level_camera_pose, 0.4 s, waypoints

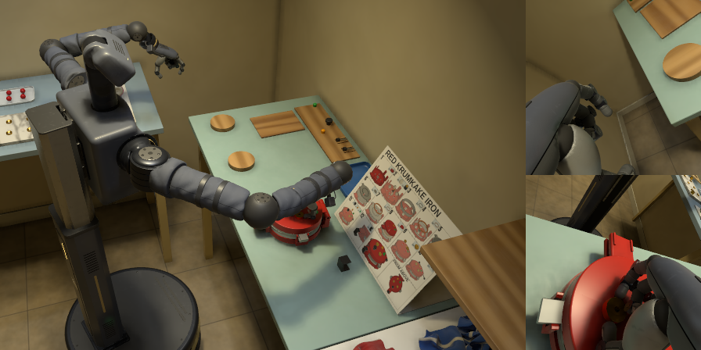R 159 1220 1194, 0 100 1, -99 0 17, 17, tips 17 24 106, 17 69 107, 6 44 74, -10 40 66, -21 39 60. L -322 1111 1853, 0 100 0, -91 0 -42, 42, tips 15 -7 118, 15 -86 120, 7 -43 74, -10 -40 66, -21 -39 59. Base. Camera 1295, 2 66 75, 100 -4 0
R540805548500600501401500517017t500500500i500500500m500500500r500500500l500500500 L420778713500600500409500458042t500500500i500500500m500500500r500500500l500500500 B500500500

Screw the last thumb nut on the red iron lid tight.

R539805548500600500408500461017i500499501m500500499 L419778713500600500409500458042
